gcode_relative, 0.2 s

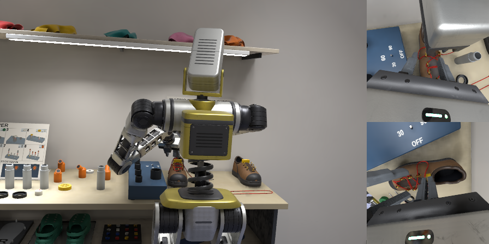R 544 26 139, 0 1 -100, 99 -12 0, 4. L 491 43 149, 61 -28 -74, -42 -91 0, 50. Base. Camera -1253 268 554, 98 -15 -13, -15 -99 6

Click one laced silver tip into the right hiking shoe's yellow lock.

T1 G91 G1 X-0.2 Y0.5 Z-2.3 A0.0 B0.0 C0.0 S0.0
